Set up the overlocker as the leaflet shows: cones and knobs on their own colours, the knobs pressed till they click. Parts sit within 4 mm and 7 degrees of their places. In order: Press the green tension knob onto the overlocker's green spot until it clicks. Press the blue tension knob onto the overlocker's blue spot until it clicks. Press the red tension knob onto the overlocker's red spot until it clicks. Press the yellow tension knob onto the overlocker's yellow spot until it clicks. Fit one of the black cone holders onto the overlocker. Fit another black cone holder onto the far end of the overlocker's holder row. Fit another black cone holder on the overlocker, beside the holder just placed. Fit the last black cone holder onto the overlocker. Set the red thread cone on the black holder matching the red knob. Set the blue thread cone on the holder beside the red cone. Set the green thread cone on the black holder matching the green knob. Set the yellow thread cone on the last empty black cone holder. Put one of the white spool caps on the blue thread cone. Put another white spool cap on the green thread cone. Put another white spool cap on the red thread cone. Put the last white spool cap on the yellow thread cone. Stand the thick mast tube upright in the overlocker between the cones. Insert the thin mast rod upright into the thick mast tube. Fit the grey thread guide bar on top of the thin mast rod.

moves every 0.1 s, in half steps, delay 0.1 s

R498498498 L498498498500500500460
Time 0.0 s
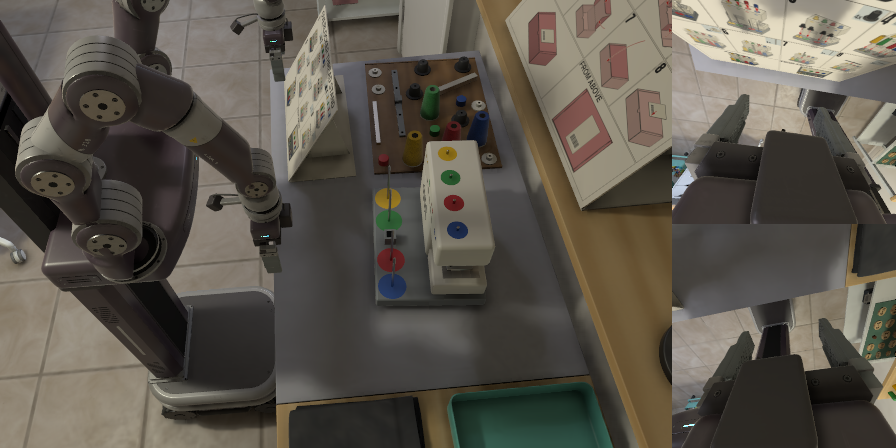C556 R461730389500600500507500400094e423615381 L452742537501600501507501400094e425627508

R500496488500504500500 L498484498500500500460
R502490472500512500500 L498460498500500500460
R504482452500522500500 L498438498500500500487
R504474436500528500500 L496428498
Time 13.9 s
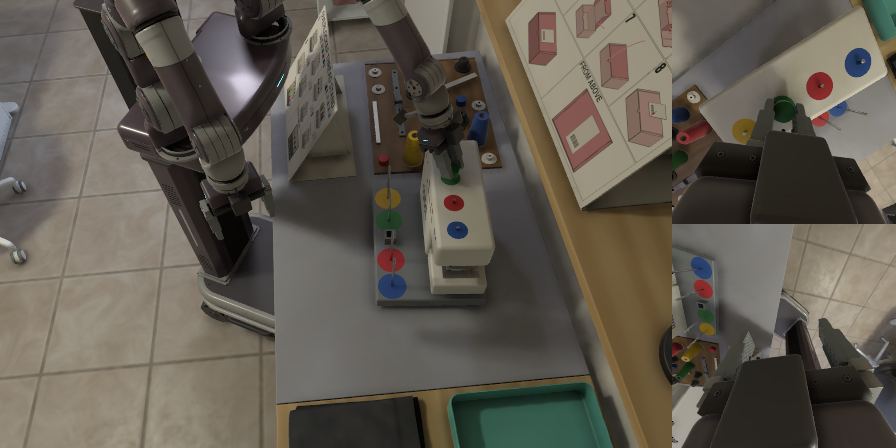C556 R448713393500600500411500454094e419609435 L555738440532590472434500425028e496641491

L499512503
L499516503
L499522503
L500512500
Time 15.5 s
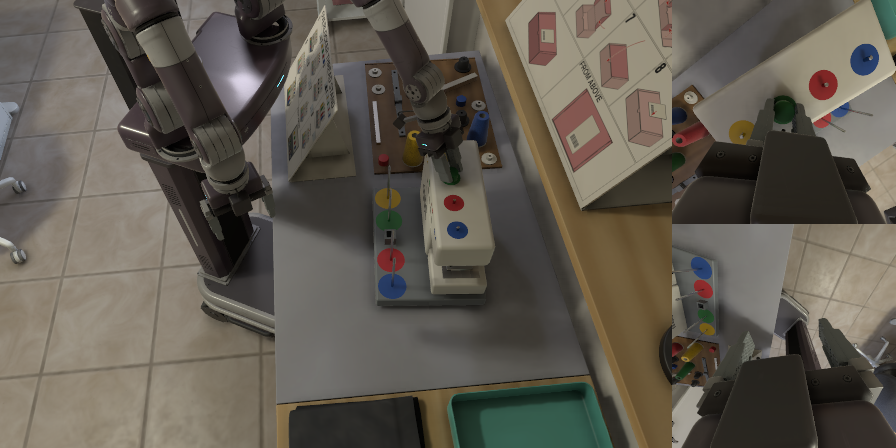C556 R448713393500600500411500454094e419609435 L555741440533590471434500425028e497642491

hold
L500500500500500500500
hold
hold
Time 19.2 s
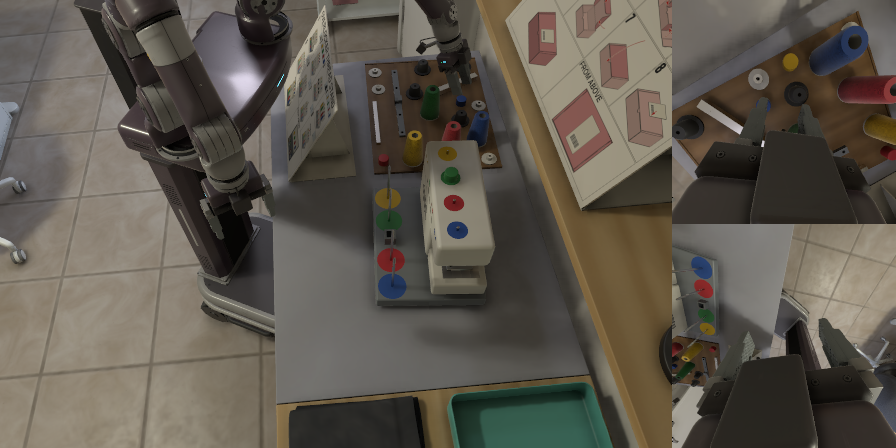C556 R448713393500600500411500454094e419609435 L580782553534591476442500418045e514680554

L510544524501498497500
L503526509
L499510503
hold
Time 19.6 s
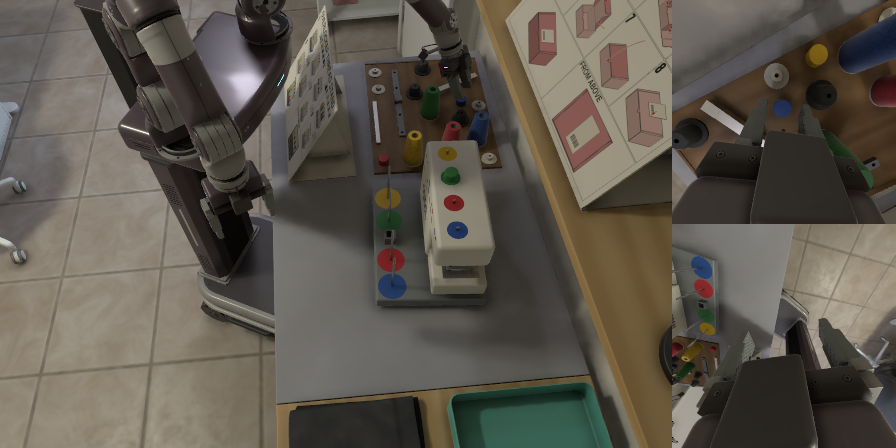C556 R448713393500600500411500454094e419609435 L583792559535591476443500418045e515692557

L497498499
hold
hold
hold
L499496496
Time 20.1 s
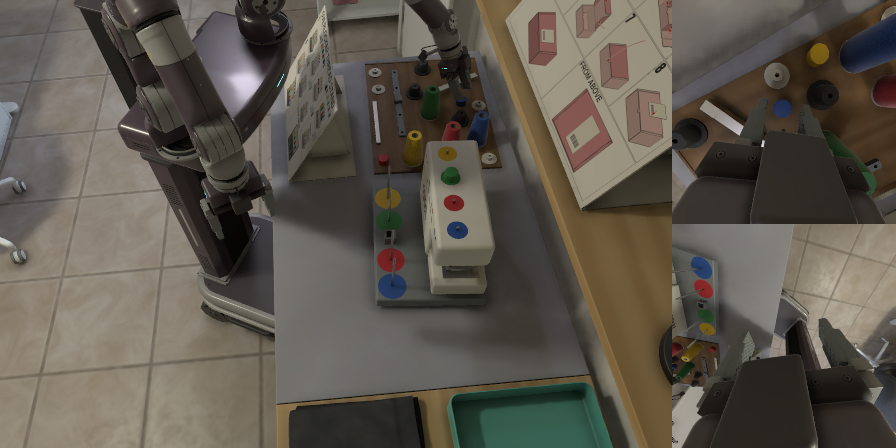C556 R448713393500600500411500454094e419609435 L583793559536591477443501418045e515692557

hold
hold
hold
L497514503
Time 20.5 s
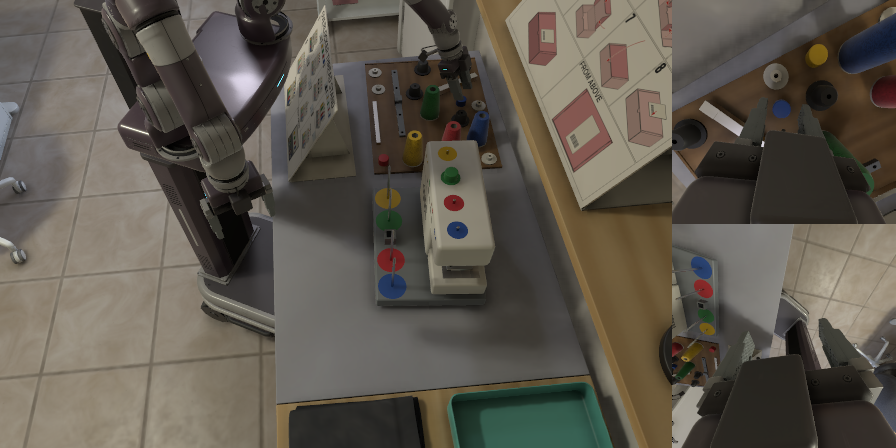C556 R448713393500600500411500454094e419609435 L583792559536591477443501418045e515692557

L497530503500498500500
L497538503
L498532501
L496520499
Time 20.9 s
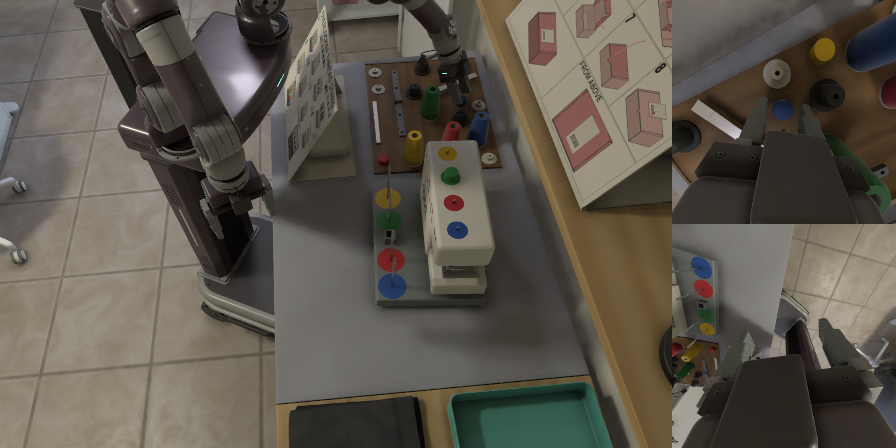C556 R448713393500600500411500454094e419609435 L583798560535591477444501417045e515697557

hold
hold
hold
L500498500500500500472
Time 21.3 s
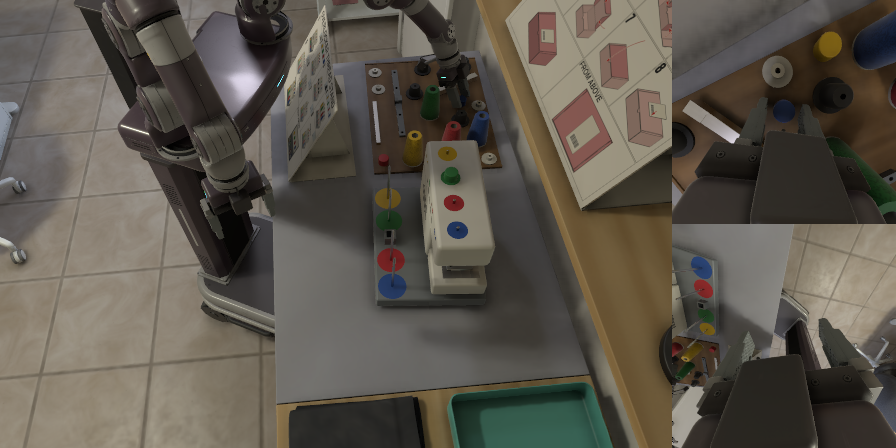C556 R448713393500600500411500454094e419609435 L583801560536591477444501417045e515700557

hold
hold
hold
L497492499
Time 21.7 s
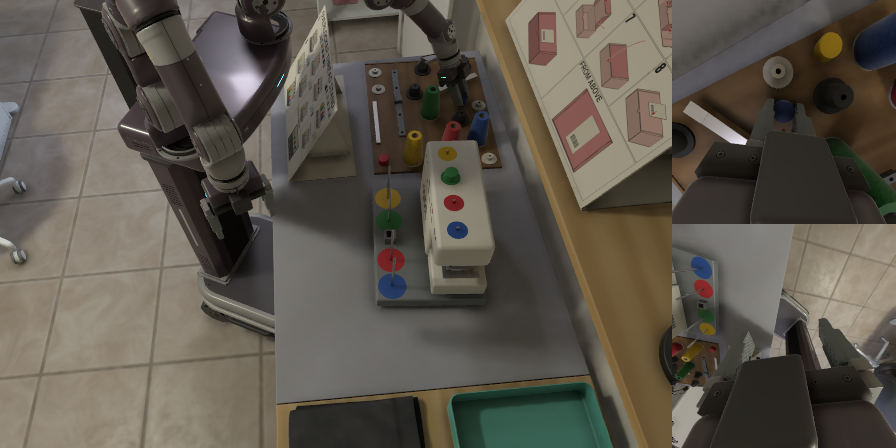C556 R448713393500600500411500454094e419609435 L583801560535591477444501417029e515700557

L497470499
L497444497
L495416487
L493398473
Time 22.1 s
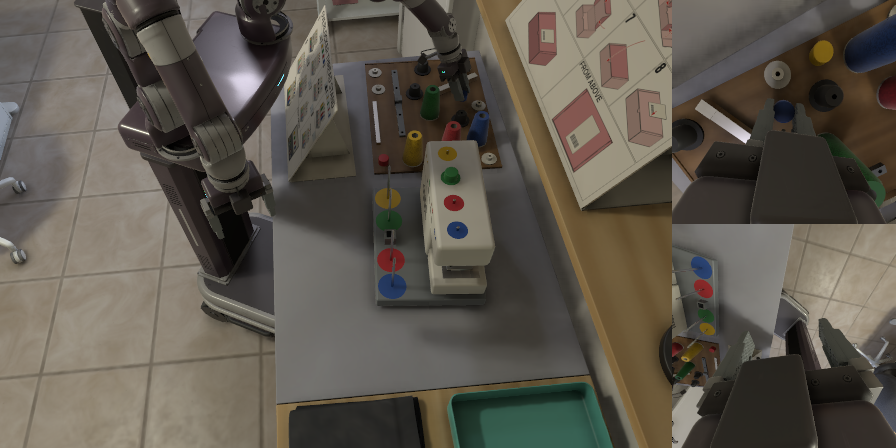C556 R448713393500600500411500454094e419609435 L583793559536590477444501417029e515694557

L489392457499500503500
L486398441
L484406429501502504500
L482412419501504504500
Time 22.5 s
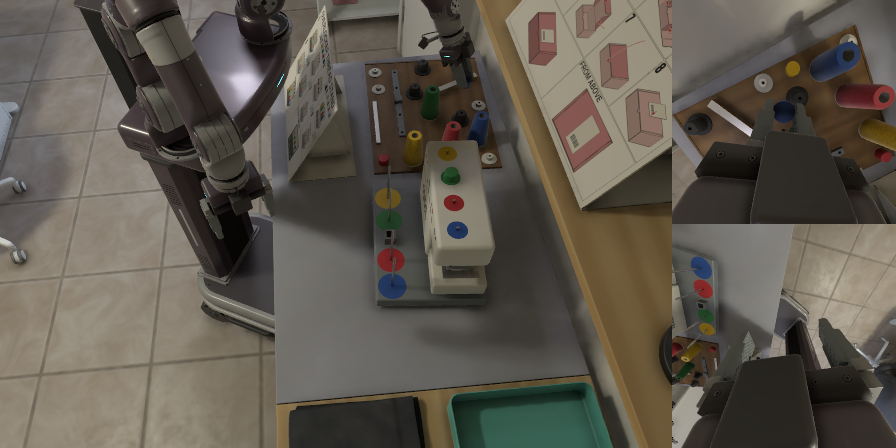C556 R448713393500600500411500454094e419609435 L581773550536591478445501417029e513673552

L482420411499506503500
L480428407499506503500
L478434402501506502500
L480440399501508502500
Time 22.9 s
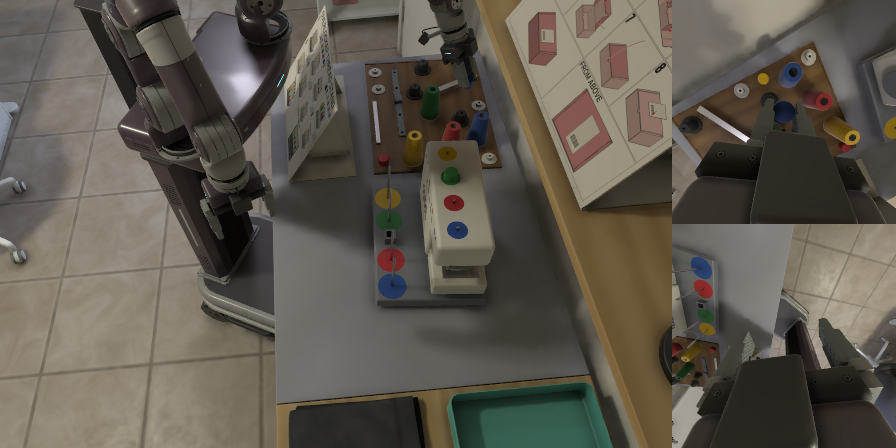C556 R448713393500600500411500454094e419609435 L578757532534591477442501418029e510657541

L478446395499508503500
L478448393498508501500
L479452391500508500500
L479456391500508500500
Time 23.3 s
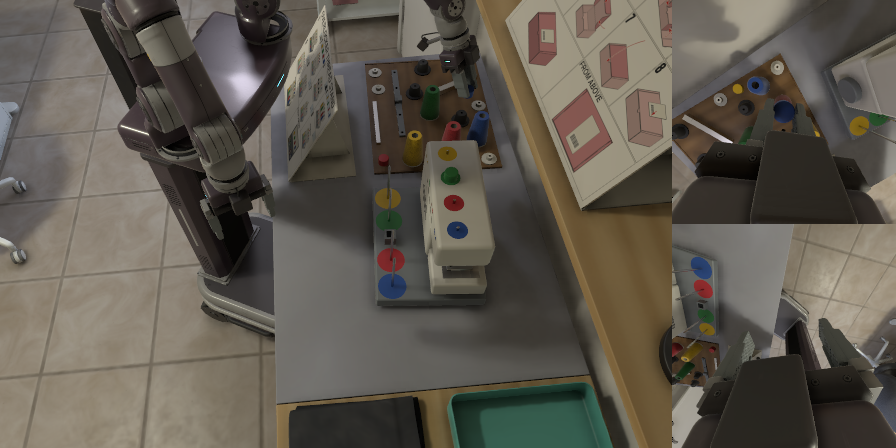C556 R448713393500600500411500454094e419609435 L574746510532592476438501422029e505646530

L478460389498506501500
L476464390498506501500
L478466387498508501500
L478468387500508500500
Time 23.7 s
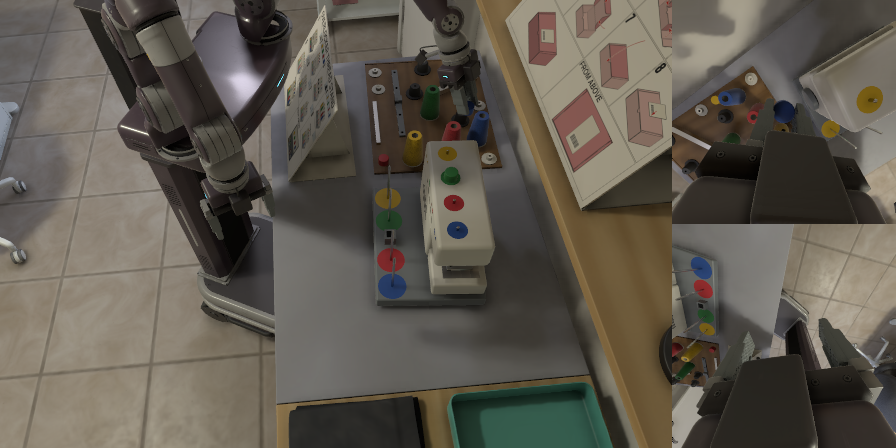C556 R448713393500600500411500454094e419609435 L569738487531592475435501424029e502640518

L478472387499506498500
L478474387497506499500
L478478387497506499500
L479478386497506499500
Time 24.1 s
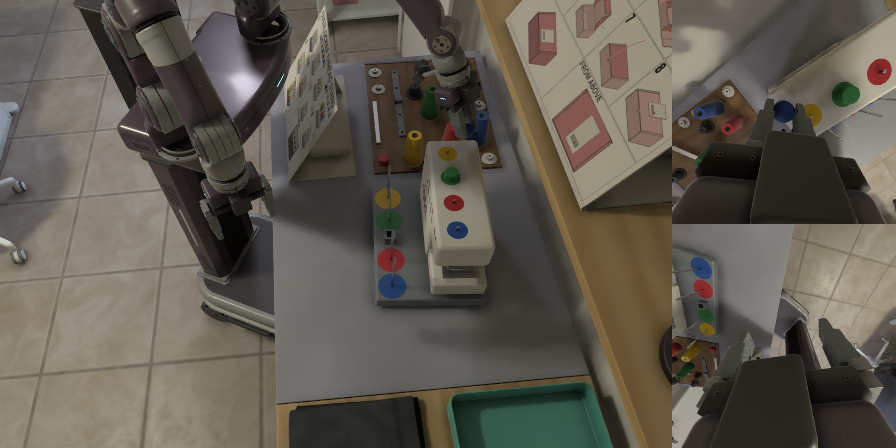C556 R448713393500600500411500454094e419609435 L565733463530591473431501427029e499638507

L479482386497508499500
L478484387497508499500
L477488385497506499500
L479492385496506499500
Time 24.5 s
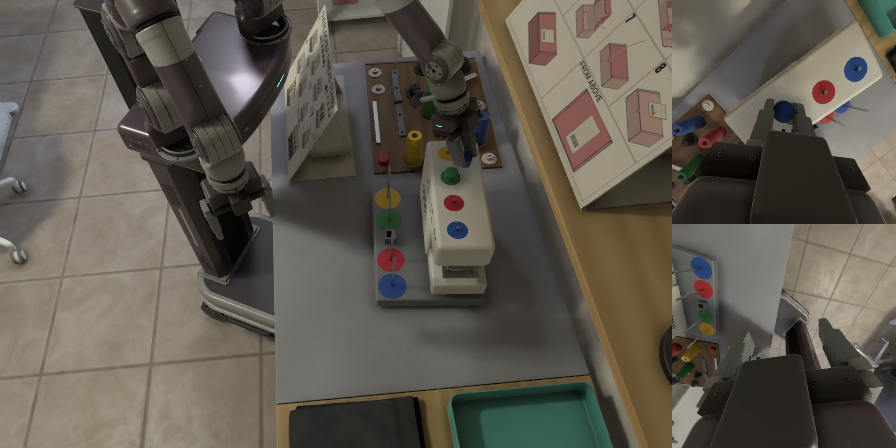C556 R448713393500600500411500454094e419609435 L560730439530591471428502431029e497641495

L479496385496506499500
L479502386497508499500
L481512397497508499500
L484522412497508499500
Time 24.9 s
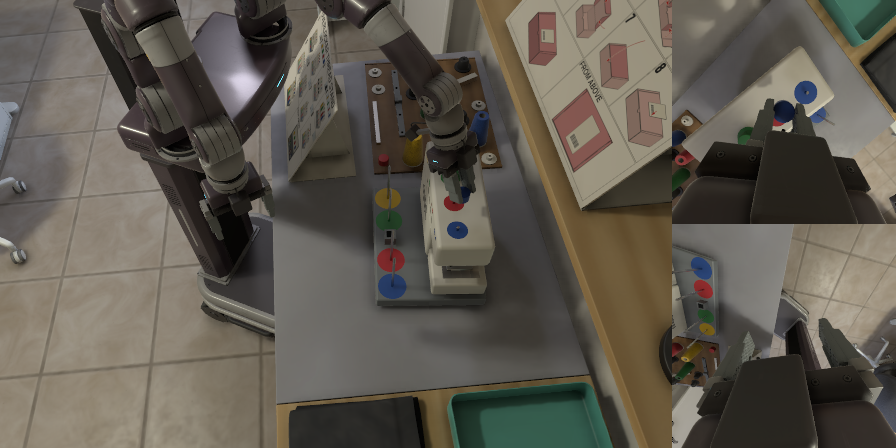C556 R448713393500600500411500454094e419609435 L556730412528591469424501435029e496655479

L489530444
L494530477
L499520496
hold
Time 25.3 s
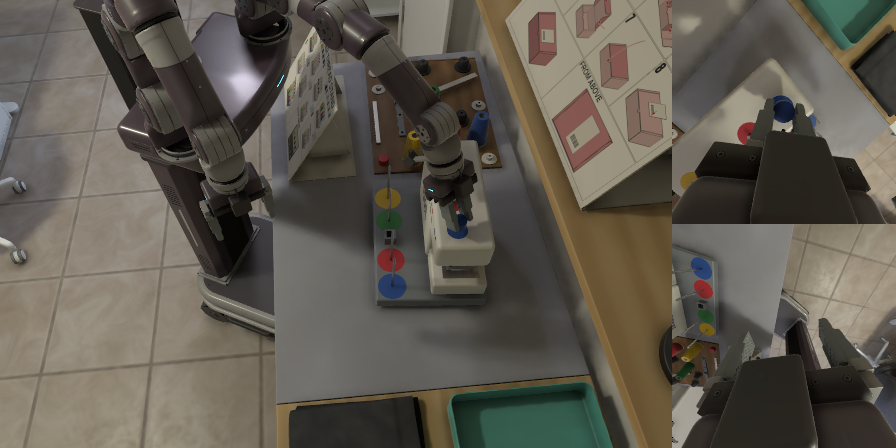C556 R448714392500600500411500454094e419609435 L554736404528591468423501436029e496663475

hold
hold
hold
L499498503
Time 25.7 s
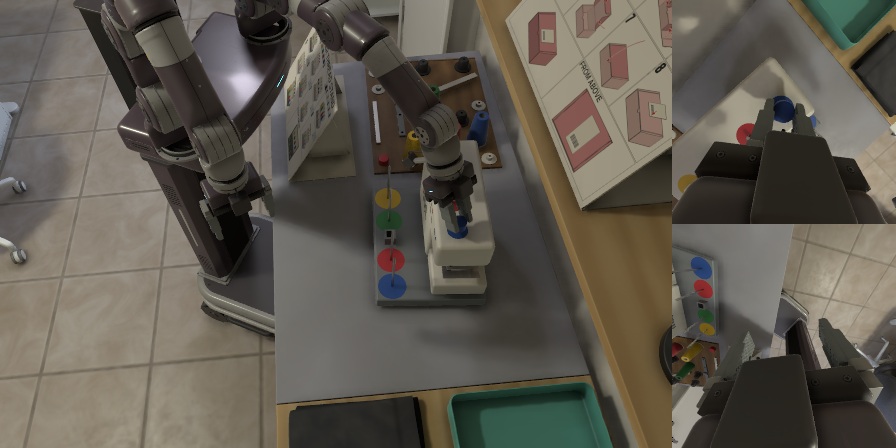C556 R448713393500600500411500454094e419609435 L554736404528590467423501436029e496664475

L499498504
L498498507
hold
hold
hold
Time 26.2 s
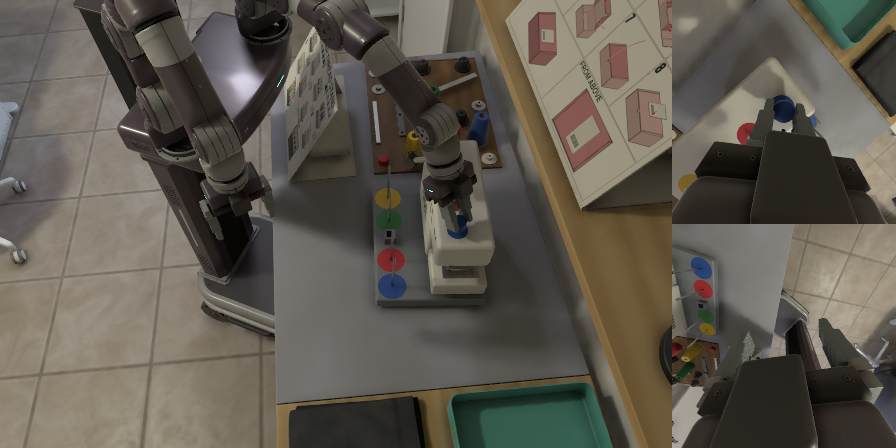C556 R448713393500600500411500454094e419609435 L554736405528590467423501436029e496664475

hold
L499500504
L499502504
L499504504
L499508503
L499510503
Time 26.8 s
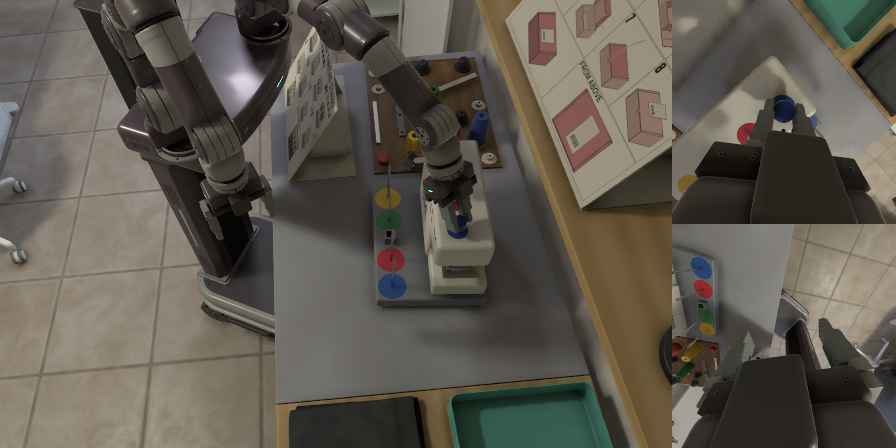C556 R448713393500600500411500454094e419609435 L554737405528590468423501436029e496664475

L499510503
L499508503
L499508503
L499508503
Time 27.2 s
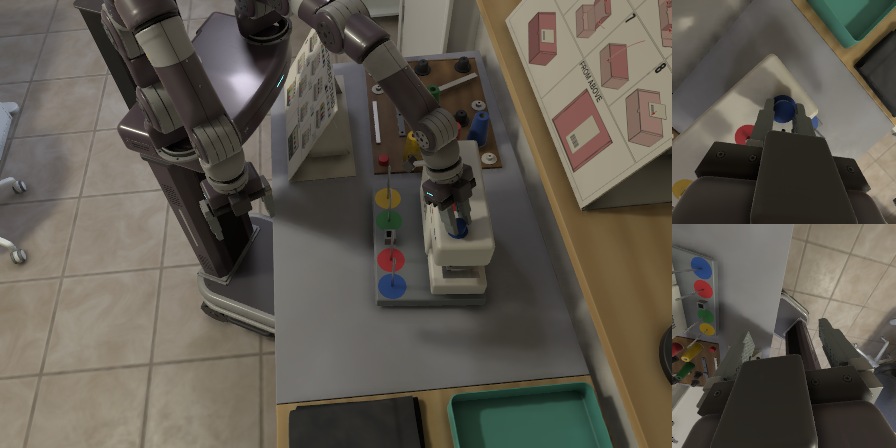C556 R448713393500600500411500454094e419609435 L554740405528590468423501436029e496665475

L499510503
L499514503
L499518503
L499524503
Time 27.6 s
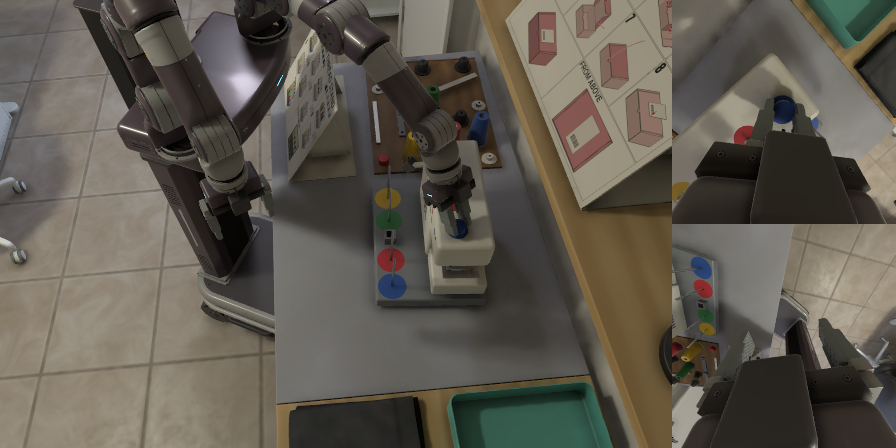C556 R447713393500600500411500454094e419609435 L554740405528590467423501436029e496666475

L499528503
L499534504
L499538504
L499542504
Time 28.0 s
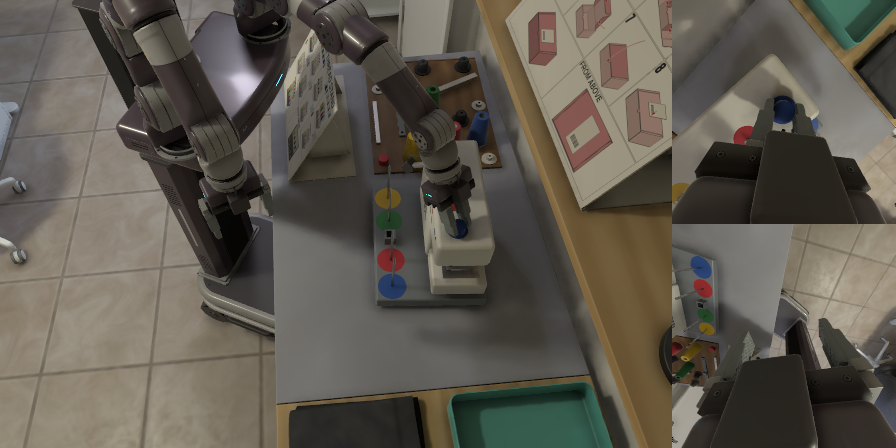C556 R447713393501600500411500454094e419609435 L554740405529589466423501436029e496667475

hold
L506502498500500500500
hold
hold
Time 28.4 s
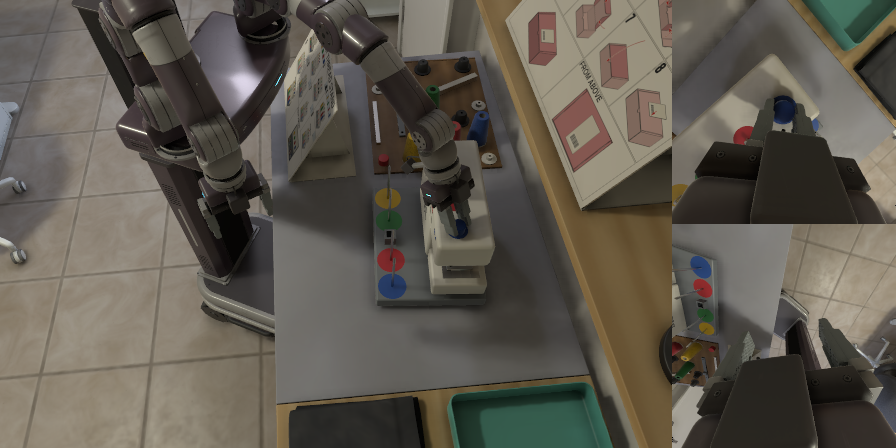C556 R447713393501600500411500454094e419609435 L554741405530589466423501436029e496666475

hold
hold
hold
L502500499500500500500
hold
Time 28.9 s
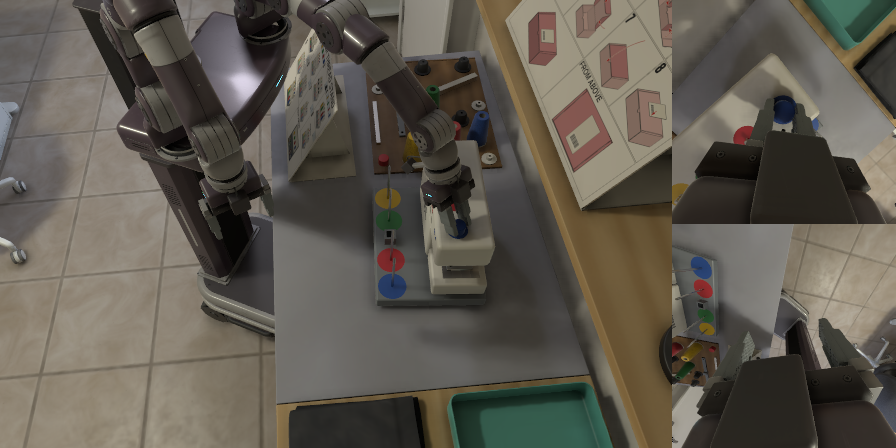C556 R447713393500600500411500454094e419609435 L554741405529589466423501436029e496666475

hold
hold
L502500499500500500516
hold
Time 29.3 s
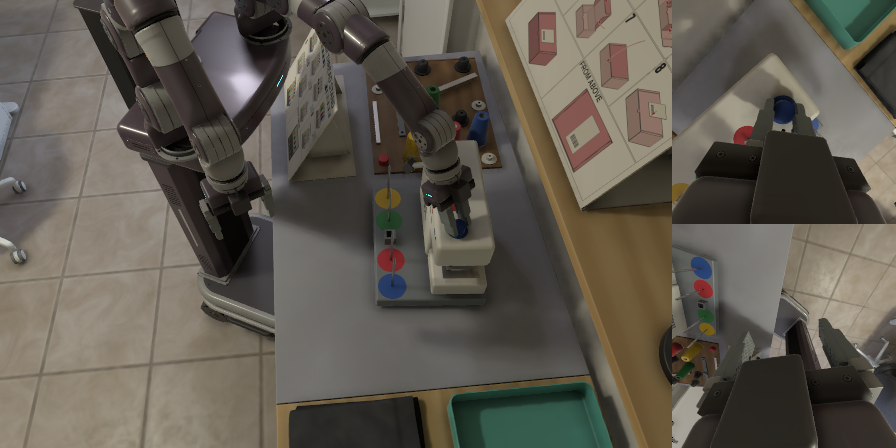C556 R448713393500600500411500454094e419609435 L554741405529590466423501436029e496666475

hold
hold
L494494508
L484482520497500499500
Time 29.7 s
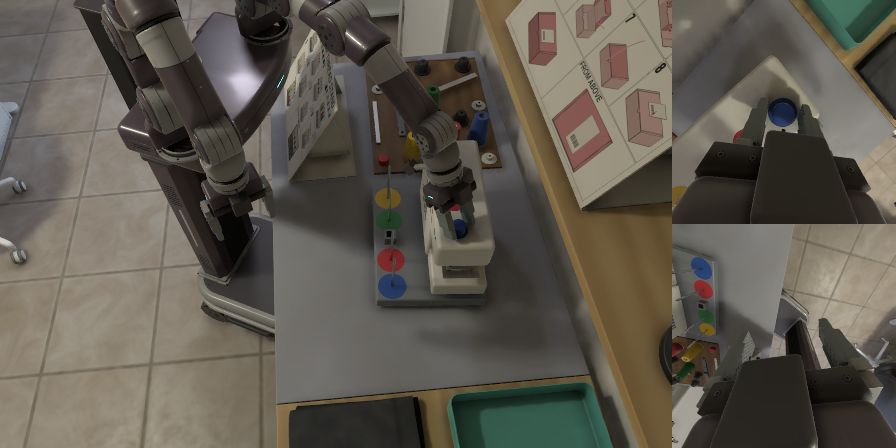C556 R448714392500600500411500454094e419609435 L555741404529590466423501436045e496666475

L475470536497502497500
L462462556497506492500
L454462575496510489500
L451470589495512485500
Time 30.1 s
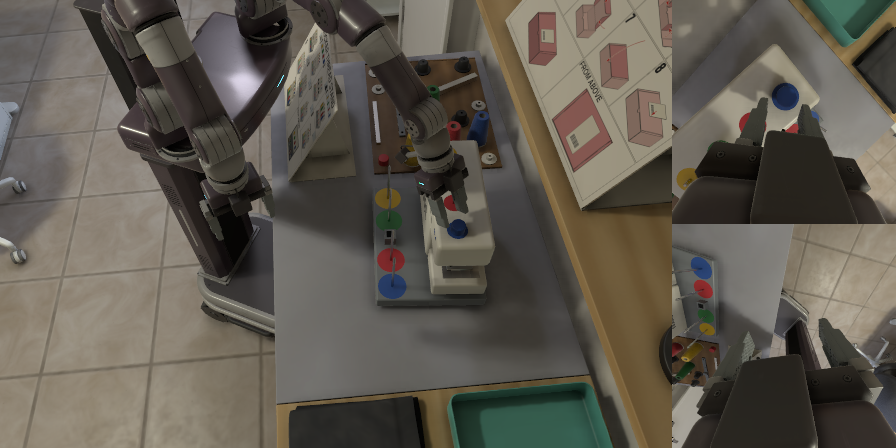C556 R448713393500600500411500454094e419609435 L550736411531588464422502437045e493654479

L454482594495512480500
L465496587497512480500
Re500498500 L473504573498510482500e466486554
L476508570499510484500
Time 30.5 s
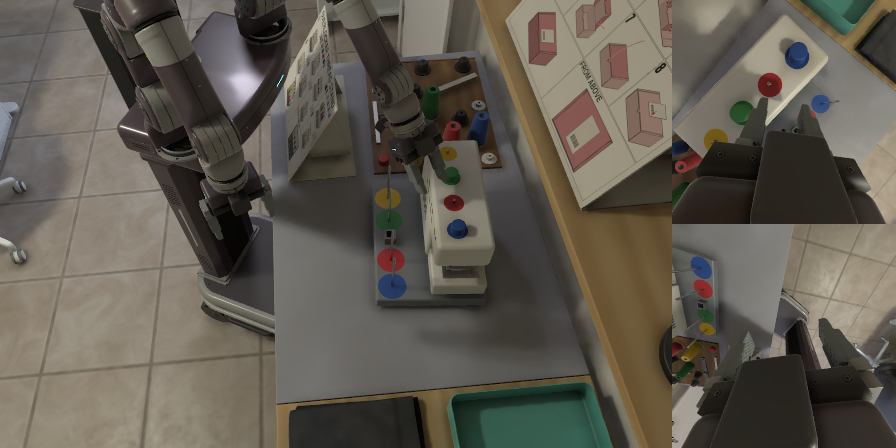C556 R448713393500600500411500454094e419609435 L541732429539582458418510444045e485638491

L475514574500510483500
L472522584504510482500
L470536595511514490500
L469544600517520500500
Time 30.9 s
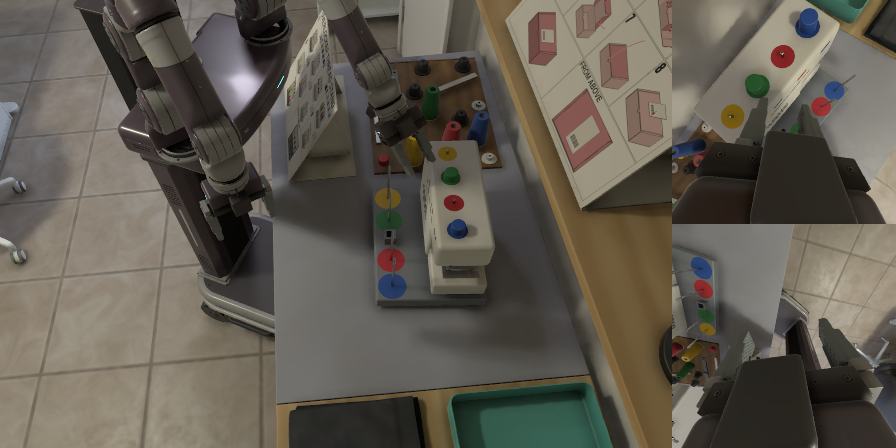C556 R448713393500600500411500454094e419609435 L537735444546576455416521450045e473645507

L470552597520522510500
L470560597520522516500
L470564595519520519500
L470566595517520519500
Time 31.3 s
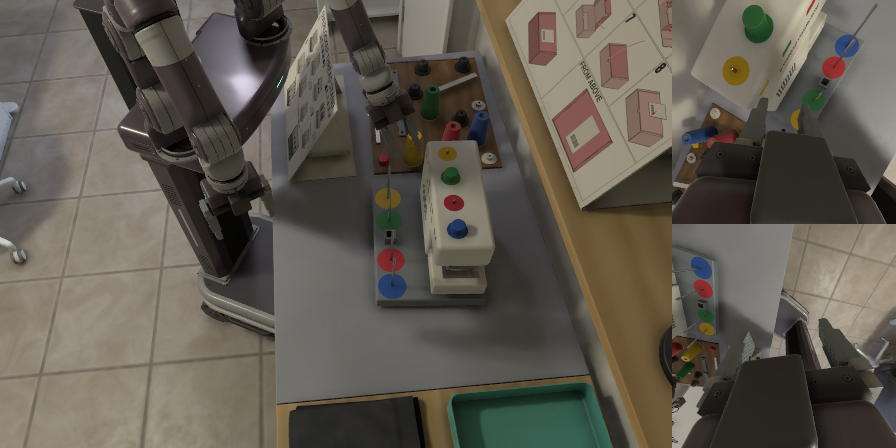C556 R448713393500600500411500454094e419609435 L531745463537583458409523466045e480638510

L470568591513518519500
L473572588510516518500
L478576582508512518500
Re500498500 L480578577506508517500e554556534
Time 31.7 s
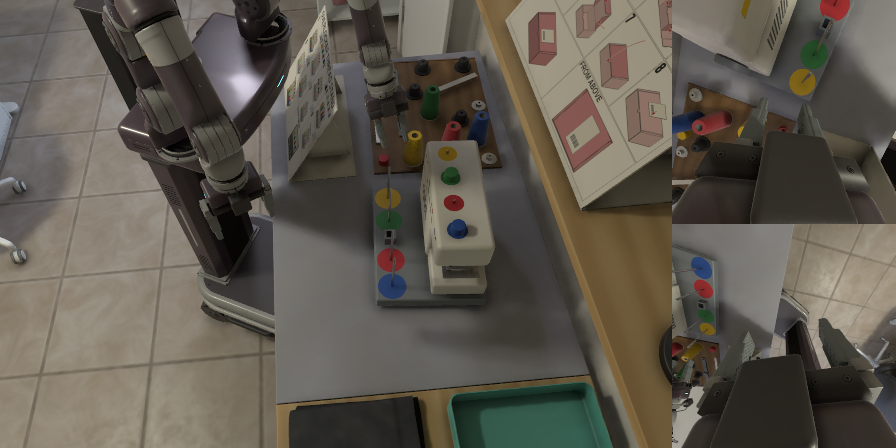C556 R448713393500600500411500454094e419609435 L526759482520591463403514481045e494641513

L484582569505506513500
L484586565504506511500
L488584551503504509500
L492578537505502507500
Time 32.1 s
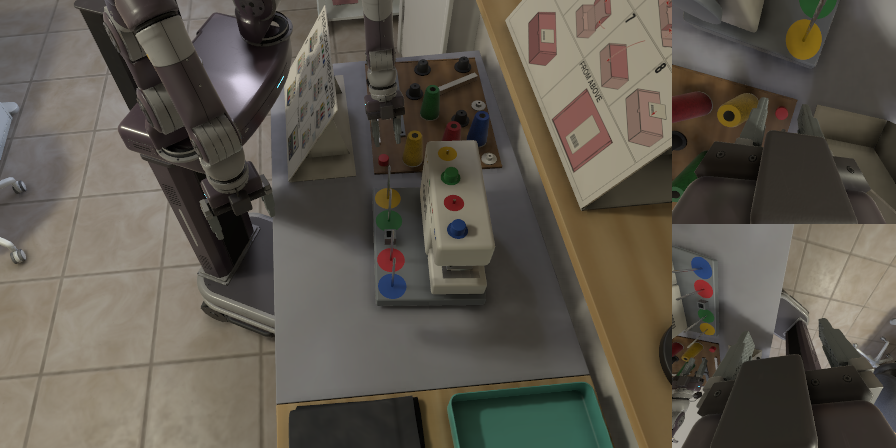C556 R448713393500600500411500454094e419609435 L522777497508593465401503487045e505655521

R498500501 L495564521503500503500
L497544510
L499524503
hold
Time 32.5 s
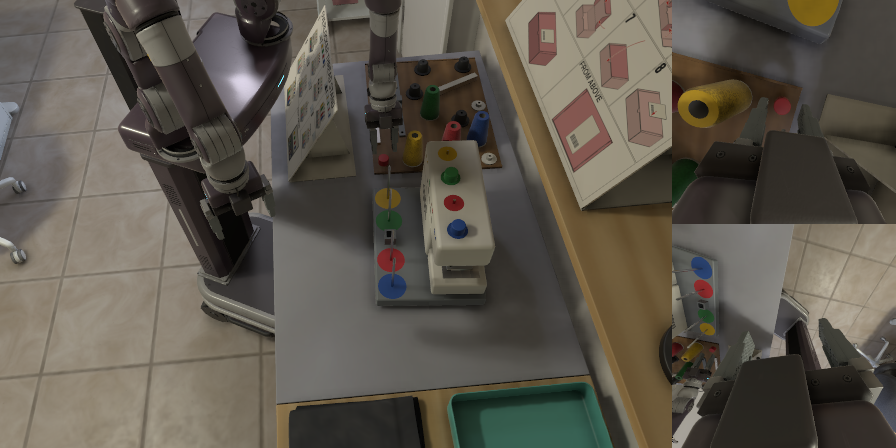C556 R448714393500600500411500454094e419609435 L521791502504594466401500489045e510668524

hold
hold
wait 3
L497498499
hold
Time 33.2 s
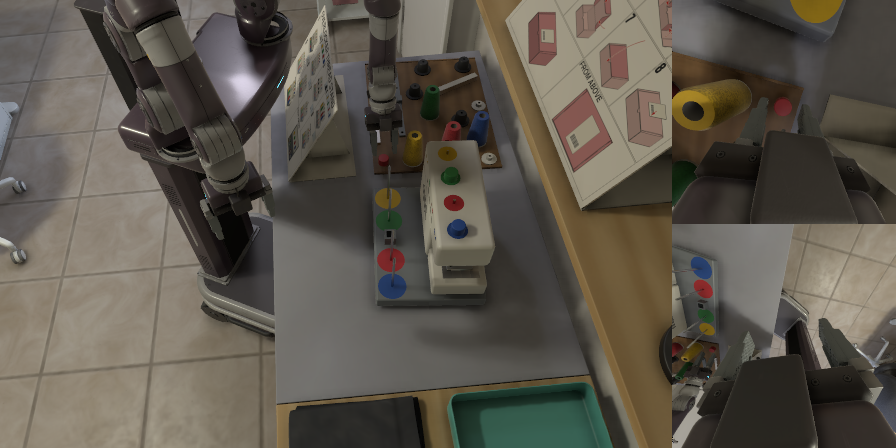C556 R448714393500600500411500454094e419609435 L521792502504594466401500488045e510669524

hold
hold
L499510503
L499522504
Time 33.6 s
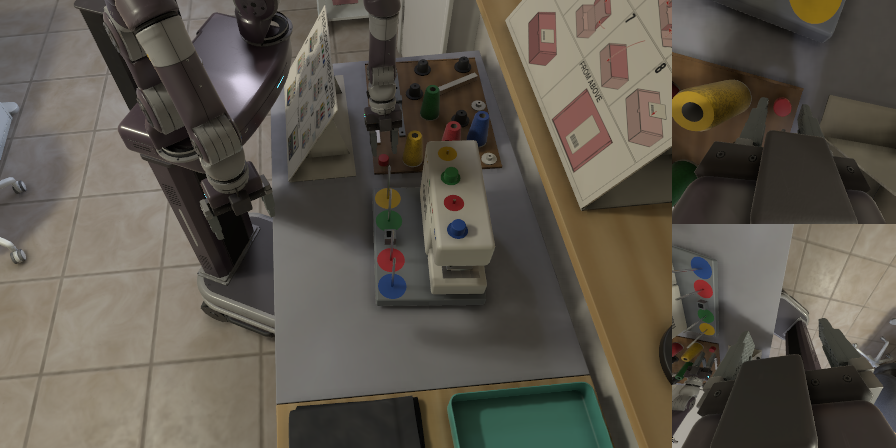C556 R448714393500600500411500454094e419609435 L521792502504594466401500488045e510669523

L499530503
L499530503499500498500
L498528501
L498522501
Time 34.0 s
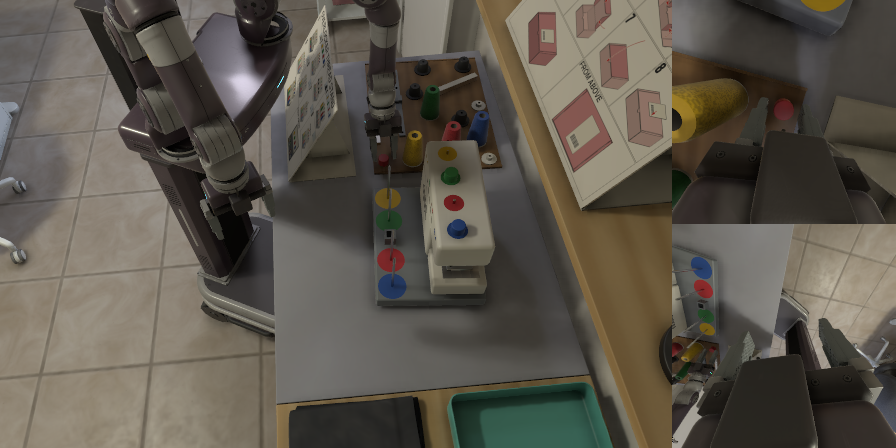C556 R448714393500600500411500454094e419609435 L521799502505594466401501488045e511676524

L498512501
hold
hold
hold
L498498501500500500472
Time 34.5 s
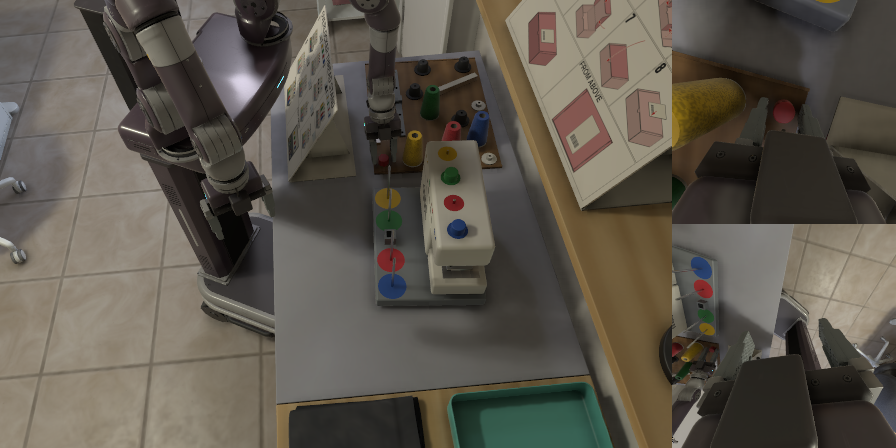C556 R448714393500600500411500454094e419609435 L521801502505594466401501488045e511678524

hold
hold
hold
L500486500
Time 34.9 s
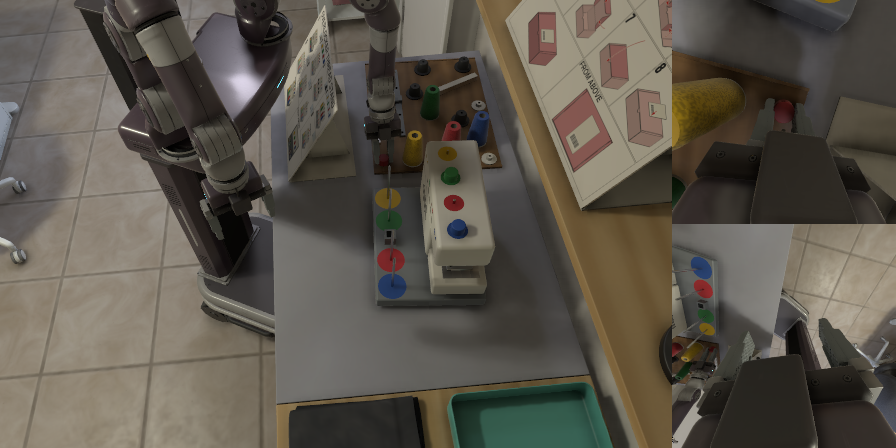C556 R448714393500600500411500454094e419609435 L521801502505594466401501488028e511678524

L500460500
L497430499
L496406495499498498500
L496394482499494496500
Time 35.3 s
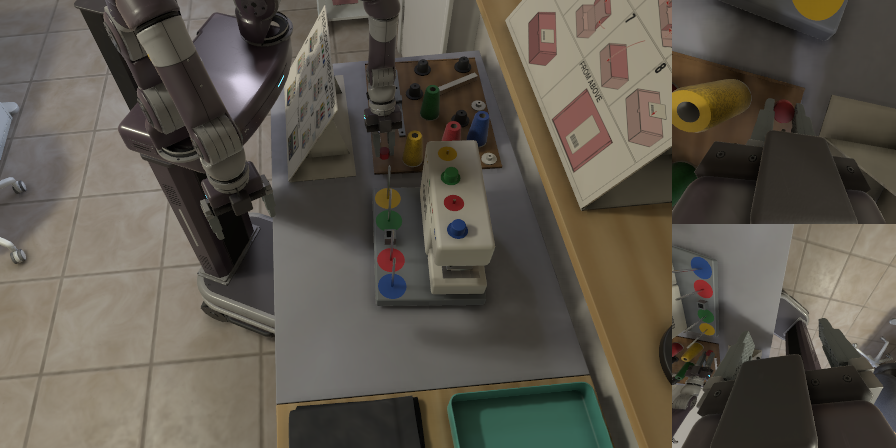C556 R448714393500600500411500454094e419609435 L521791502505594466401501488028e510671524

L497392467500492494500
L500396451499492492500
L506400439498490488500
L513408428497486486500
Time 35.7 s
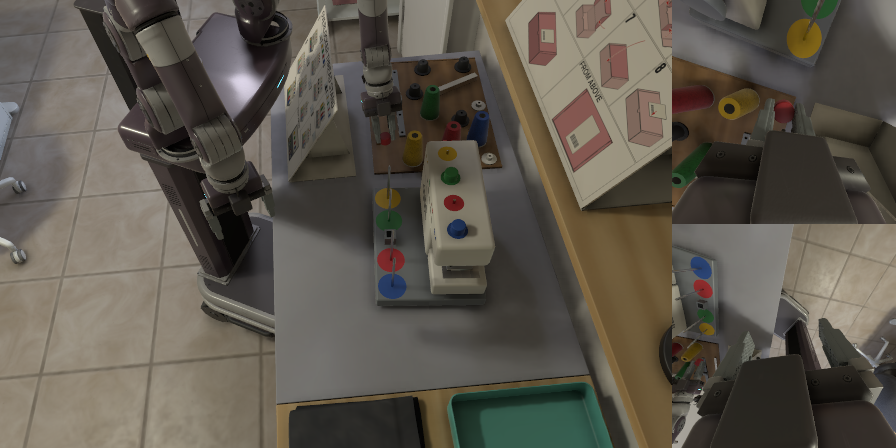C556 R448714393500600500411500454094e419609435 L522769494513593467402507482028e501650519

L519416421495482485500
L527422414492480484500
L535428413492476482500
L539434410488472483500
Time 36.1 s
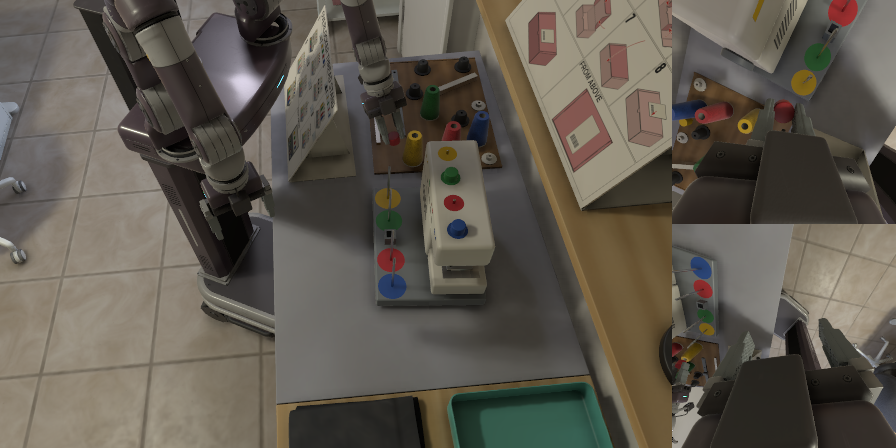C556 R448714393500600500411500454094e419609435 L526752477528590466407517468028e487638512

L541438410486472484500
L540446414487476492500
L533456425489480504500
L531468436491484512500
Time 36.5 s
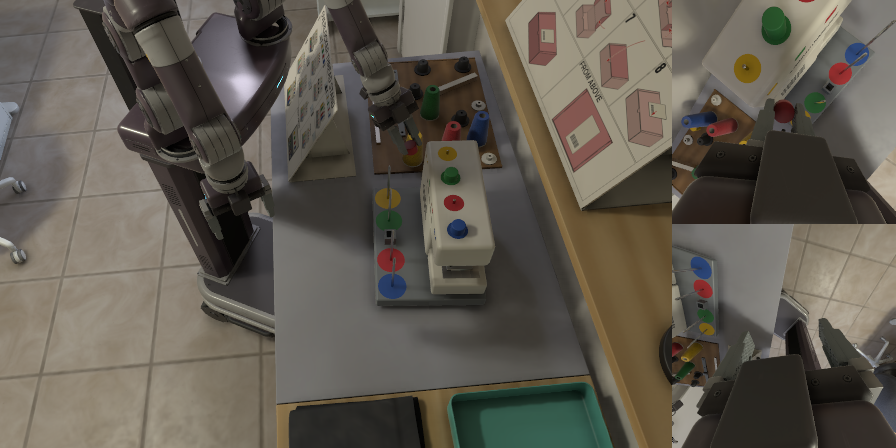C556 R447713393500600500411500454094e419609435 L534740459541584466416521450028e476639509

L528476446496488512500
L522484459499492509500
Re500502500 L519484468498494507500e539472459
L514484474500494506500
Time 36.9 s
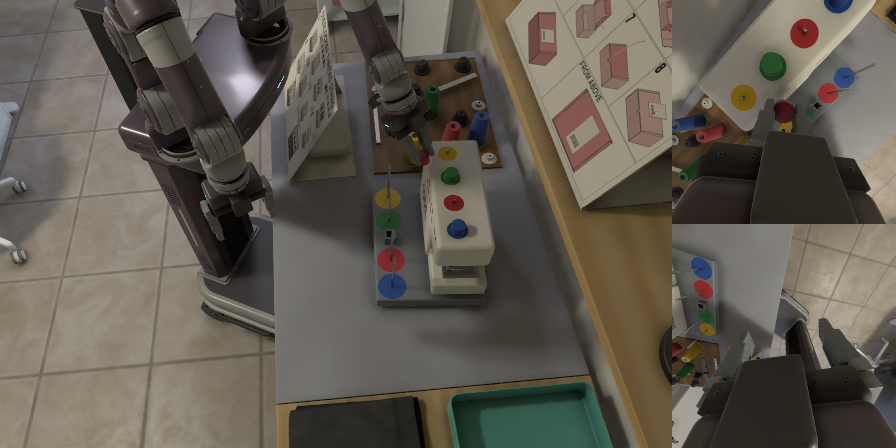C556 R448714392500600500411500454094e419609435 L540736448537587467419513442028e485632498

L515486476501494508500
L516488473501494508500
L517486469499494509500
L528484448500490513500
